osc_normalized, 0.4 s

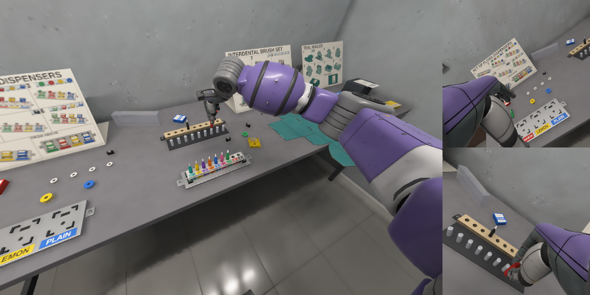R 643 -210 115, 3 0 -100, 100 -1 3, 0, tips 15 36 124, 16 57 125, 7 44 64, -10 42 57. L 379 359 322, 0 0 -100, -100 0 0, 96, tips 15 12 123, 21 -106 124, 4 -106 125, -13 -107 122. Base. Head -25 45. Camera 185 -35 441, 64 -31 -70, -43 -90 0

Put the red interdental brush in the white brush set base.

[-0.557, -0.074, -0.020, 0.003, -0.034, -0.006, 1.00, 0.000, 0.000, 0.000, 0.000, 0.000, 0.000, 0.000, 0.007, -0.004, 0.000, 0.000, 0.000, 0.000, 0.000, 0.000, 0.000, 0.000, 0.000, -1.00, 0.000, 0.000, 0.000, 0.000, 0.000, 0.000, 0.000, 0.000, 0.000, 0.000, 0.000, 0.000, 0.000, 0.000, 0.000, 0.000, 0.000]
